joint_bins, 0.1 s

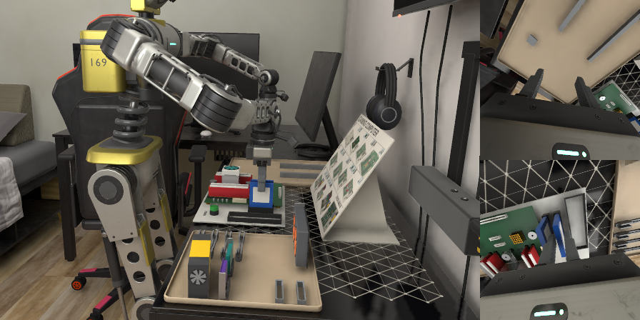R joints 61 31 -88 105 63 -84 75, 377 -90 855, 0 0 -100, -2 -100 0, 17. L joints 90 76 -112 105 -96 69 -123, 382 392 911, 0 0 -100, 47 -88 0, 62. Torso joints 478. Base. Camera 392 -1267 1228, -6 97 -25, 100 7 2

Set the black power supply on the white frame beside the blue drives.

133 130 132 134 134 122 130 41 128 128 128 128 128 128 128 144 128 128 128 128
